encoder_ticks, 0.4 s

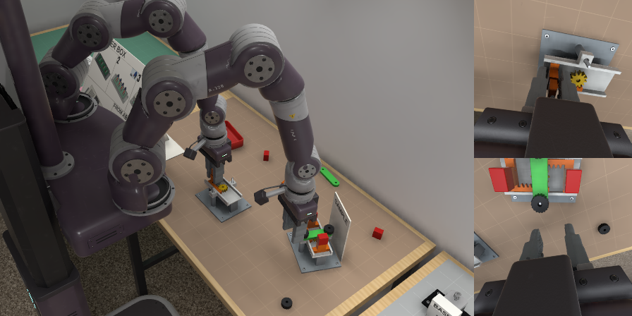R joints 29 26 32 105 1 17 -17, 352 -352 111, 0 1 -100, -23 -97 -1, 35. L joints -40 39 25 100 0 15 39, 340 -44 69, 0 0 -100, -1 -100 0, 21. Torso joints 823. Base. Camera -235 -892 1001, 47 60 -65, 80 -60 1
2383,2347,2408,3245,2064,2245,1852,35,1597,2496,2337,3189,2050,2216,2493,21,823,0,0,2048

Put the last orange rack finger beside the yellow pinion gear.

2245,2381,2387,3196,2049,2278,2195,35,1602,2403,2312,3241,2039,2282,2499,38,823,0,0,2048
